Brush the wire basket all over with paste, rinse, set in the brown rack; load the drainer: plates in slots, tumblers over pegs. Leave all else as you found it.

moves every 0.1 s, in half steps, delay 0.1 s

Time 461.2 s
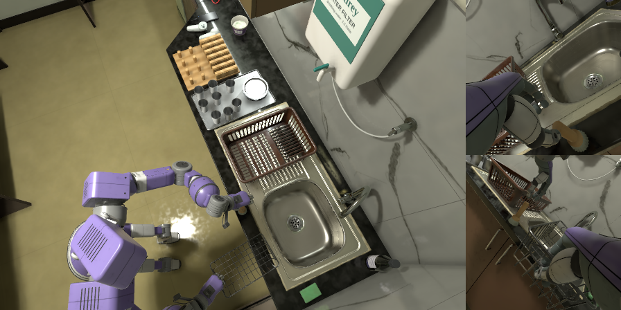C570 R473830230523596516562472573000t520549624i524556627m505542621r490544555e396837183 L499822309501600505410503457044t542468623i525406625m506411629r490461575e430810344

Lt521435456i501455476m498438476r492406533
Lt495448461i501474481m498460477r493403499
Li500491491m499482485r498437477
Rt499529483i494473487 Lt491489492i500500499m500495495r500479484
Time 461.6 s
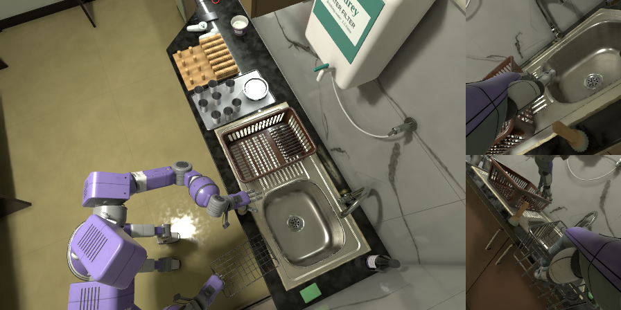C570 R473830230523596516562472573000t520549624i524556627m505542621r490544555e396837183 L499822309501600505410503457030t562401577i527361601m505350606r482361603e430810344

Lt497498500i498517510m500509507r501499498
Rt499528483i494474488 Lt503503503i497540512m500533516r502520513
Lt501503503i497549504m500553511r503544514
Rt498527483 Lt502503503i498540495m500551500r504556505
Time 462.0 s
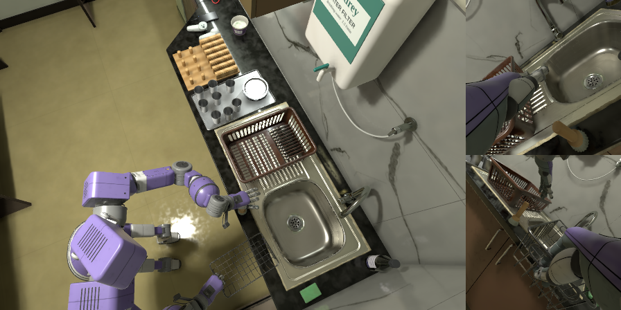C570 R473830230523596516562472573000t520549623i525556627m505542621r490544555e396837183 L499822309501600505410503457000t561400578i524398613m505381620r484377612e430810344

Ri494476488 Lt503502501m500533494r503543494
Rt498526482 Lt504503500r501523492
Ri495477489 Lt502502501i500503498m500507497
Rt498525483i497479490m500496497 Lt501502501
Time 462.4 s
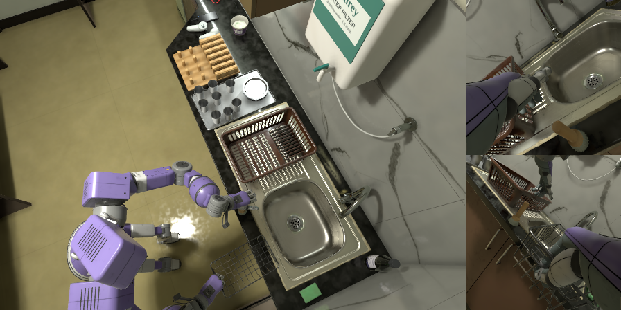C570 R473830230523596516562472573000t520548622i522556627m505541620r490544555e396837183 L499822309501600505410503457000t564403579i523418606m505414613r487421606e430810344

Rt498526484 Le503488510
Rt499527485i499479491m500497498 Le506478517
Ri502481493 Le507474521
Rt499528486i502479492 L504500500498502498500
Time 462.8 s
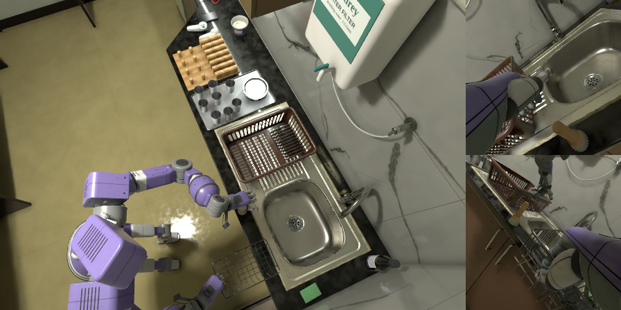C570 R473830230523596516562472573000t520549622i522556627m505541620r490544555e396837183 L499822309501600505410503457000t564404580i523419605m505416612r486422606e431806347

Ri497475489 L508500501493506495500e492494517
Rt499528485i499475489 L512500503489512489500
Ri503478491m500496497 L519502504484520482500
Rt499529485i498474489 L523504505481524478500
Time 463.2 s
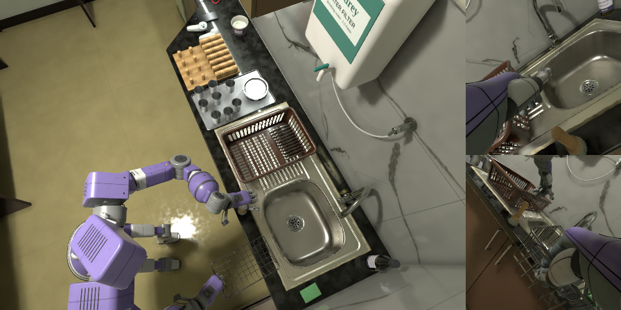C570 R473830230523596516562472573000t520549623i523557627m505541621r490544555e396837183 L503822309509600497406507465000t564404580i523419605m505416612r486422606e427807352

Ri495473488m500496497 L525504505479522478500e463528527
Ri493472486 L523504503477522479500e461530523
Rt499530484i494472487m500496497 L521504504475522477500
L516502502475520477500
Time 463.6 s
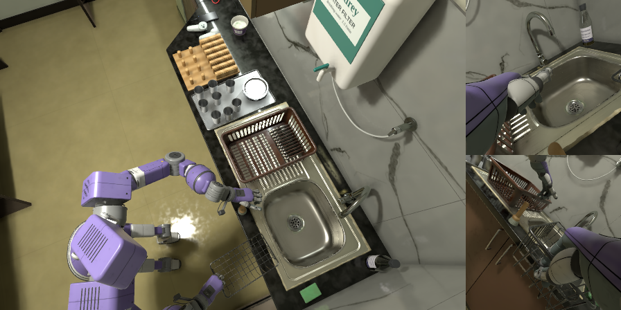C570 R473830230523596516562472573000t520549624i524556627m505541621r490544555e396837183 L508823309522595478404518480000t564404580i523419605m505416612r486422606e419813357

L514506502475520479500
Ri494472486 L514508500475520477500
L512506499473516477500
L508506499471516479500
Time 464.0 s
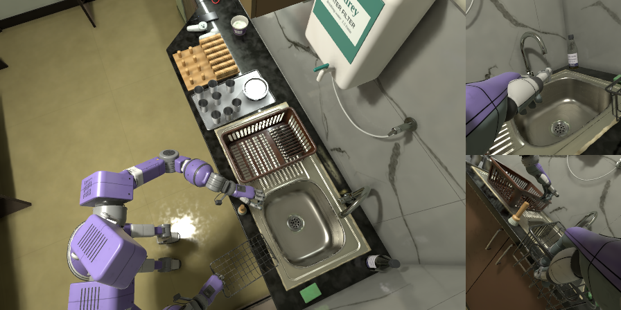C570 R473830230523596516562472573000t520549624i524556627m505542621r490544555e396837183 L512824308532584457405530489000t564404580i523419605m505416612r486422606e411817361

Ri494472487 L504506498471514479500
L502508498469512480500
L498508496468510482500
Rm500495496 L493508495466506482500
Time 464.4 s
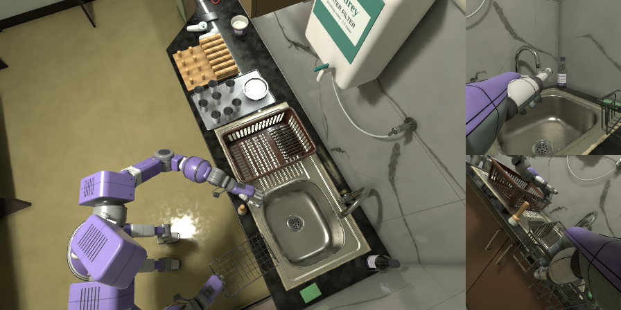C570 R473830230523596516562472573000t520549624i524556627m505542621r490544555e396837183 L512825306538567436410541490000t564404580i523419605m505416612r486422606e405820363

L489508491466504482500
L485510492464500484500
Rm500496497 L483510492464496486500
L481510492465492490500
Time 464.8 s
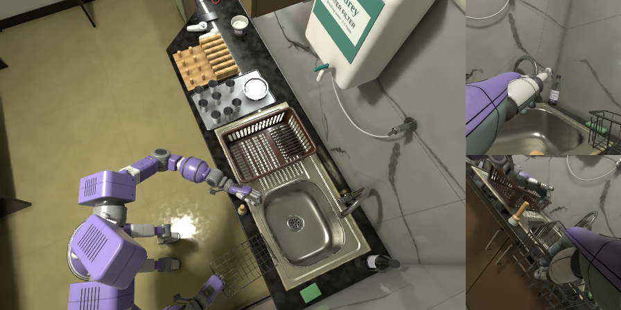C570 R473830230523596516562472573000t520549624i524556627m505542621r490544555e396837183 L509826304544543421415548478000t564404580i523419605m505416612r486422606e399822365

L479510495465488492500e483498512
L479510495465486494500e480508500
L481508496466482498500e471530479
L481508496468478500500e468540470
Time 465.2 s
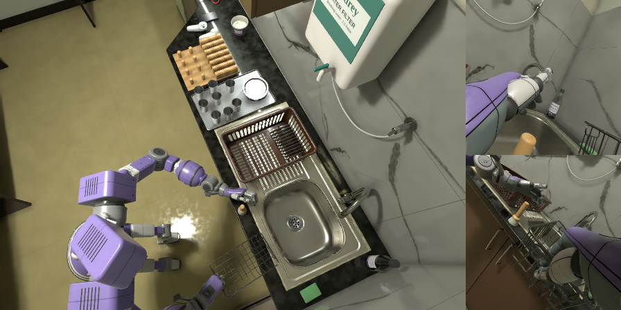C570 R473829230523596516562472573000t520549624i524556627m505542621r490544555e396837183 L505827303554520419420542457000t564404580i523419605m505416612r486422606e394825364

L486510500470476502500
L490510501472474503500
L495510507474472505500
L499510508477470507500
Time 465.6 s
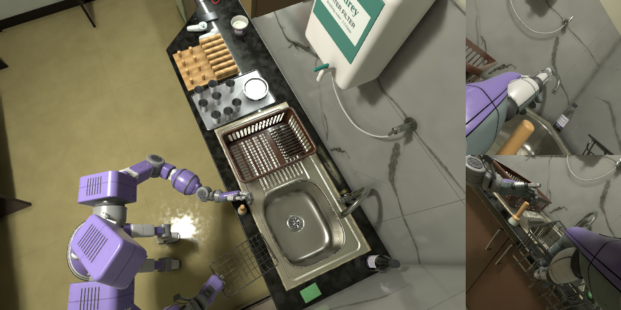C570 R473830230523596516562472573000t520549624i524556627m505542621r490544555e396837183 L504828304569506428430529435000t564404580i523419605m505416612r486422606e389832358

L503510510479470507500
L509508511479468507500
L514508514479468509500
L518508516481468508500
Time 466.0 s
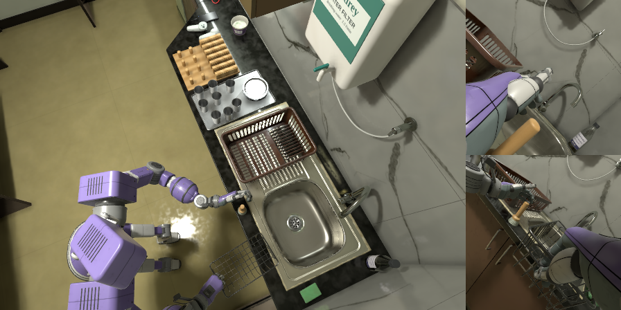C570 R473830230523596516562473573000t520549624i524556627m505542621r490544555e396837183 L506830308584500446446513417000t564404580i523419605m505416612r486422606e389837350

L522508517483468508500
L522506517487470508500
L518506514489478505500
L511502507494488503500
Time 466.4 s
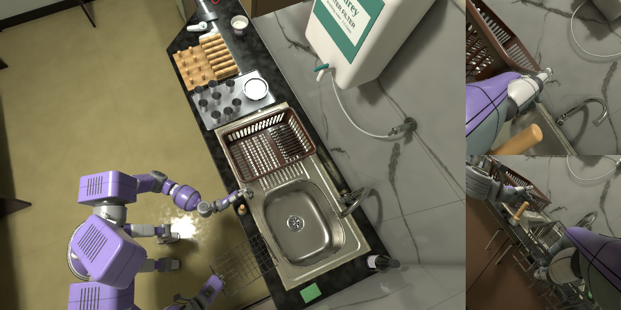C570 R473830230523596516562473573000t520549624i524556627m505542621r490544555e396837183 L511832312593500464464501407000t564404580i523419605m505416612r486422606e393840340

L504500503498494500500
hold
hold
L501504492
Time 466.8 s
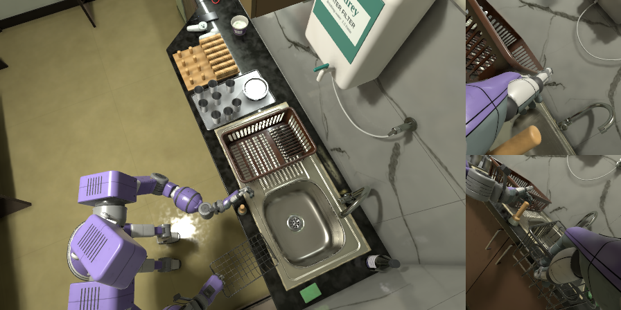C570 R473830230523596516562473573000t520549624i524556627m505542621r490544555e396837183 L511832312594500467467500406000t564404580i523419605m505416612r486422606e394840339

L504508481
L506512467
L507516459
L507514459
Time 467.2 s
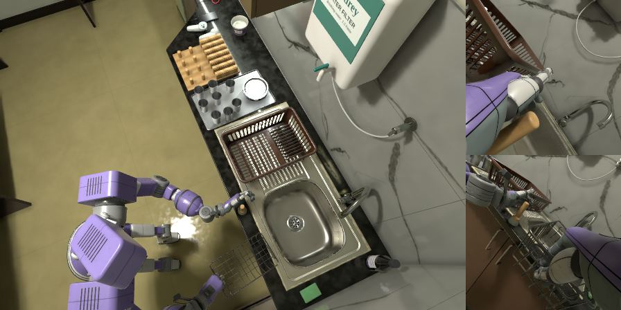C570 R473830230523596516562473573000t520549624i524556627m505542621r490544555e396837183 L512834306594500467467500406000t564404580i523419605m505416612r486422606e395841334

L506510463e513502478
L503504475
L503500488
hold
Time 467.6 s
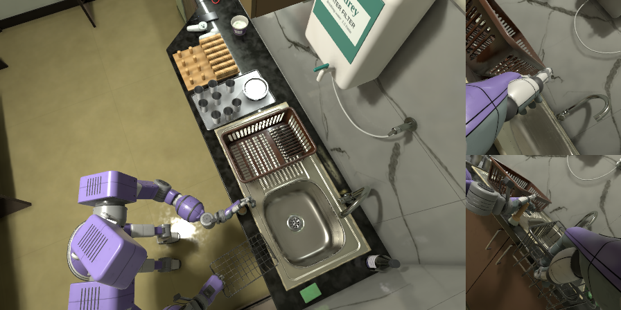C570 R473830230523596516562473573000t520549624i524556627m505542621r490544555e396837183 L513836301594500467467500406000t564404580i523419605m505416612r486422606e397841330

hold
hold
Li500513493m500514492r501514492
hold
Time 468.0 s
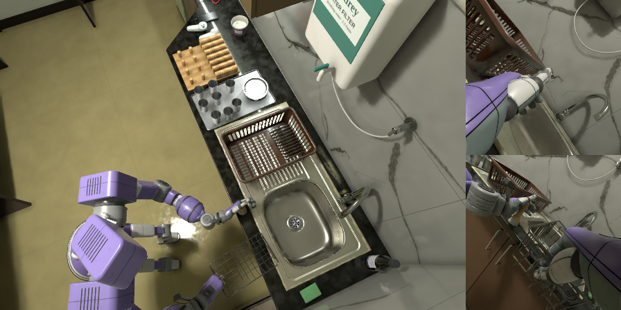C570 R473830230523596516562472573000t520549624i524556627m505542621r490544555e396837183 L513836301594500467467500406000t564404580i523422604m505419610r487424605e397841330

Li500512493m500513492r501513492
Li499510491m500511490r501511490
Li499509491m500510490r500509490
Li500508490m500509489r500508489
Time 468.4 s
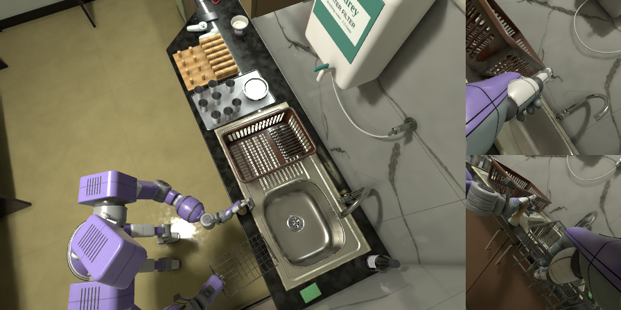C570 R473830230523596516562473573000t520549624i524556627m505542621r490544555e396837183 L513836301594500467467500406000t564404580i522438592m505436597r488442591e397841330

Li500507490m500508489r500506489
Li500506490m500507489r500506489
Rt500531483m500495497 Li500506490m500507488r500506489
Li500506489m500507488r500506488
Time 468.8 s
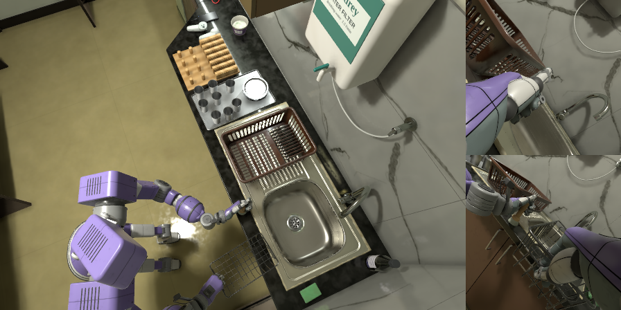C570 R473830230523596516562472573000t520549624i524556627m505542621r490544555e396837183 L513836301594500467467500406000t564404580i522446580m505446583r488449578e397841330

Li501505489m500506488r500505488
Li500500501m500500501r500500501
Lt499500500i500499500m500499500r500499500
Rm500496497 Lt497499500i500500499m500500499r500500499
